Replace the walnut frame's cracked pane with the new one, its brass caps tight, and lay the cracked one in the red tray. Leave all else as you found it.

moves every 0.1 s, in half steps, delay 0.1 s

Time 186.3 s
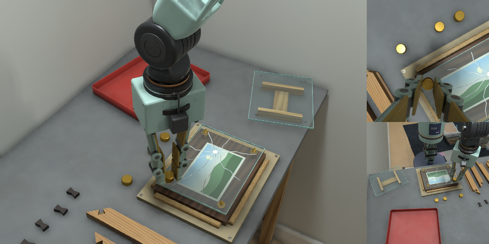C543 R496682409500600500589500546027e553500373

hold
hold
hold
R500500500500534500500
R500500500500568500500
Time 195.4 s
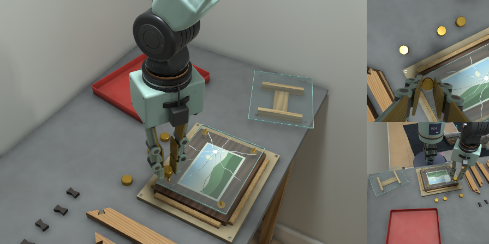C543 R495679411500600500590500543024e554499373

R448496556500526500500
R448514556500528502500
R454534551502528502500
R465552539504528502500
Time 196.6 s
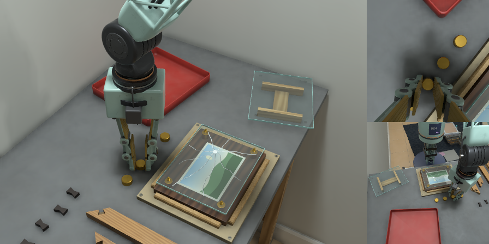C543 R479695429500600500600500498024e542521386

hold
hold
hold
hold
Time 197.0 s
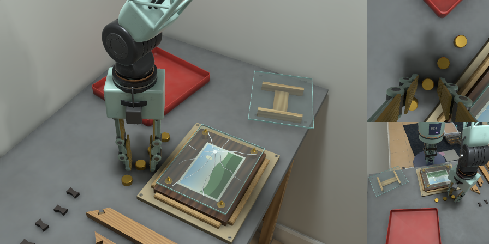C543 R479695429500600500600500499044e542521386

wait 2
R500498500500502500500
R500492500
R502480500500506500500
R504468498502512498500
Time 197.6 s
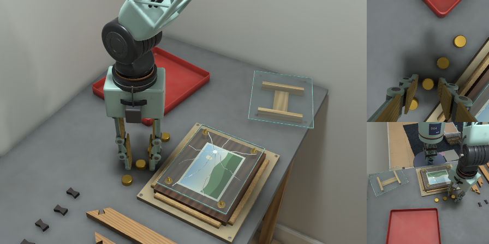C543 R479693429500600500600500497044e543520385

R512452497504516498500
R522442496506520496540
R536438497510520495540
R548448496515520491540
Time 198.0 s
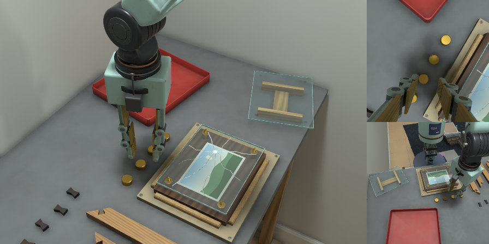C543 R484682428501600505599499483045e548510380

R567464491521522488540
R583478490527522486540
R587490489529520486540
R589498489531518484540
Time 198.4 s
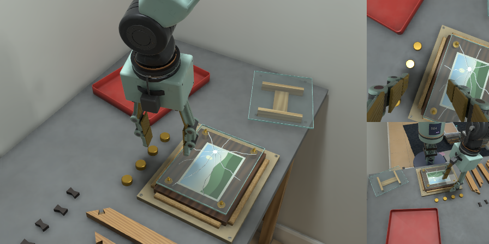C543 R497677427509598518595497469092e552502374

R587502489531518484540
R587506489531518486540
R577508492529516488540
R559510492523512490534
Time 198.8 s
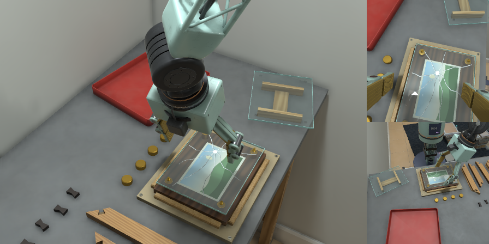C543 R516677424518591536590499456149e552497366

R536508495515510491500
R520506498509506493500
hold
hold
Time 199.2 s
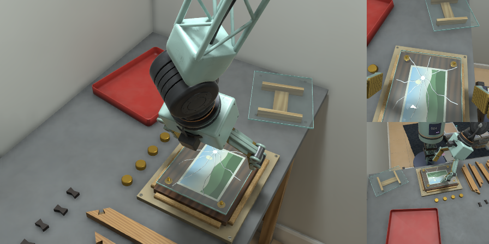C543 R523678423524587544587500451176e548499363

hold
R500504500
R500510500
R502520500
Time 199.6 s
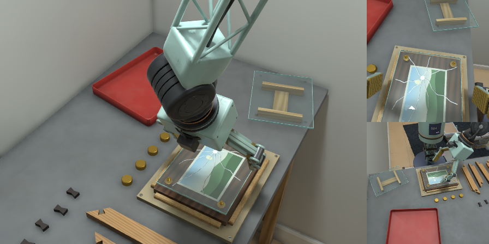C543 R523679423525587543587500451176e548499363

R500530502
R500534502
R500534500
R502528500
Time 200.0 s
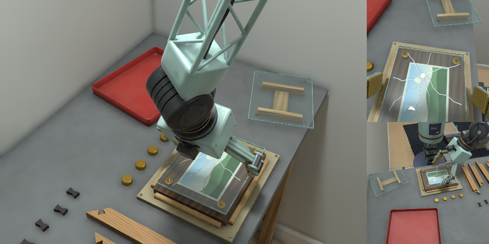C543 R523686423525586543587499451176e544505365

R500520500
R500510500
R500506500500498502460
R500502500500500502460
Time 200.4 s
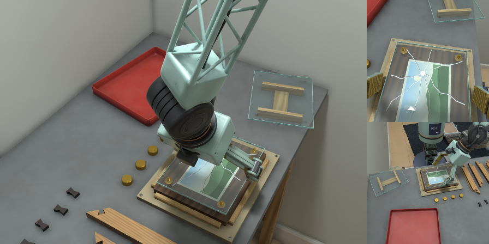C543 R523689423525586544587499451176e542507366

R500500498500500500460
R500500500500500500490
R500500500500500500490
R500500500500500500490
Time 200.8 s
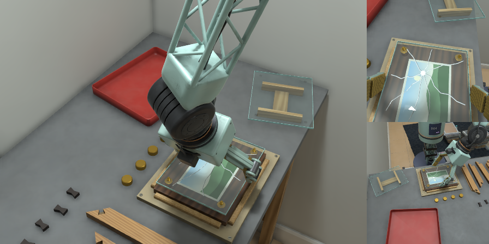C543 R523689423525587544587500451169e542507366

hold
hold
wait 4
R500498500
R500492500
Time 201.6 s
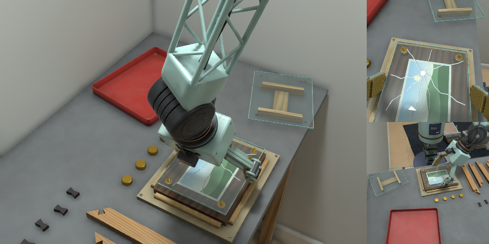C543 R523689423525587544587500451169e542507366

R500484500
R500474500
R500468502
R495462512
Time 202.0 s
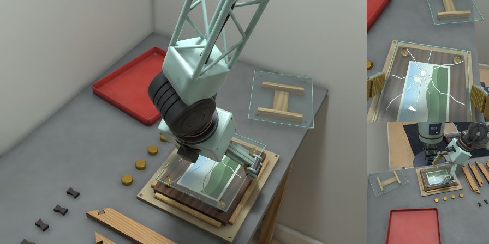C543 R523684423524587544587500452169e545503365

R488462525500502500500
R478472547500504500500
R467484566500506500500
R460496581500506500500
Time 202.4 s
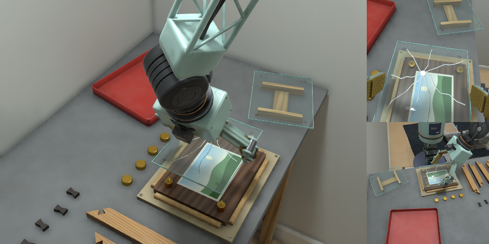C543 R519678433526587542586499449169e548502368

R457502591502506500500
R457504593504504502500
R457504593506504502500
R457502593506504502500
